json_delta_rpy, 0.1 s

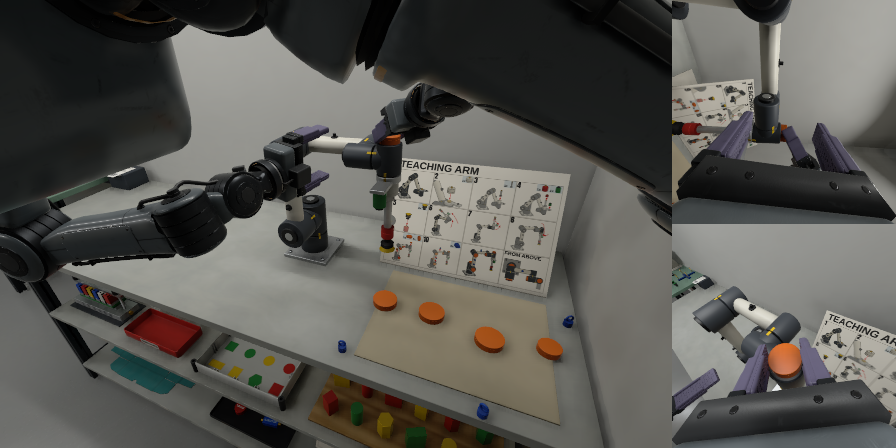R 529 -142 397, 55 65 -52, 76 -64 1, 43. L 418 -42 375, 99 -14 3, -4 -8 100, 84. Base. Camera -113 -387 585, 74 44 -51, 49 -87 -5

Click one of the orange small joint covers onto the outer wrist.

{"right": {"grip": 0.62}}
